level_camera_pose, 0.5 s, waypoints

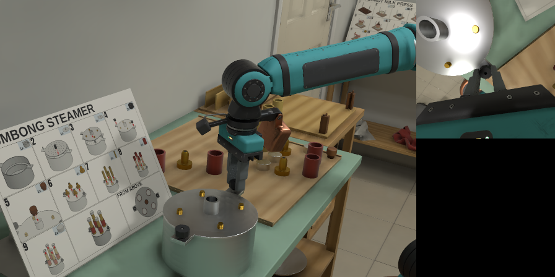R 102 569 1120, 0 100 0, -47 0 88, 25. Camera 1514, 3 39 92, 100 -7 0
R526642530500600500453500588025

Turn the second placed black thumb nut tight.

R526642530500600500400500498040
